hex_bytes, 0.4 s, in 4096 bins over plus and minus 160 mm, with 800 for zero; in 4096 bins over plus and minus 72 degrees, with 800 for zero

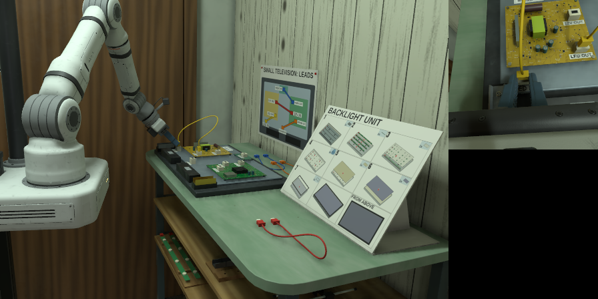R -185 365 1598, 64 72 25, 36 0 -93, 17. Base. Camera 426, 1 24 97, 100 -2 0

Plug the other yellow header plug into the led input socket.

800800800800800800C10800800800
